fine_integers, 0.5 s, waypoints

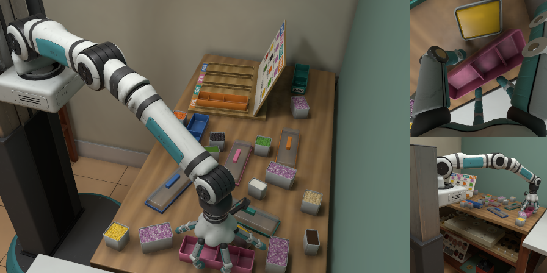R 736 -320 35, 5 0 -100, 5 -100 0, 83, tips 0 -50 147, 112 -36 129, 29 40 146, -29 40 146, -113 -36 129. Base. Camera 884 -945 954, -22 74 -64, 95 30 2
73589,-32023,3490,-31370,-724,-805,8252,0,-4954,14663,11248,-3639,12942,2874,3975,14608,-2890,3981,14624,-11263,-3646,12928,0,0,0

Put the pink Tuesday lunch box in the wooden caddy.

73607,-32023,3200,-31379,-858,-753,7554,0,-4454,14662,11206,-3622,12960,2574,3575,14608,-2590,3581,14624,-11320,-3650,12856,-1,0,0
